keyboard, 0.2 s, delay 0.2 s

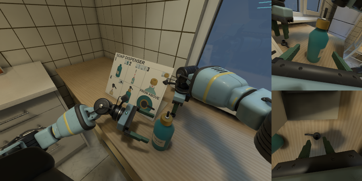R 216 409 387, -2 100 1, 47 0 88, 40. L 55 371 247, 92 25 -30, -31 0 -95, 110. Base. Camera 471, 0 60 80, 100 0 0

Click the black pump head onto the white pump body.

R> s1
